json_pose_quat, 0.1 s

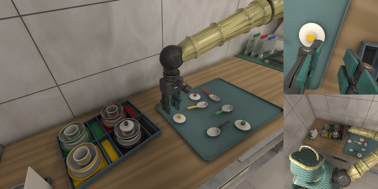R 646 -204 109, 0 1 -100, 15 99 1, 36. Base. Camera 299 162 559, 68 -43 -59, -60 -79 -11
{"arm": {"position": [0.646, -0.204, 0.109], "rotation": [0.002, 0.076, 0.997, 0.003], "gripper": 0.036}, "base": [0.000, 0.000, 0.000]}

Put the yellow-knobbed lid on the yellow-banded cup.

{"arm": {"position": [0.636, -0.236, 0.088], "rotation": [0.001, 0.086, 0.996, -0.001]}}
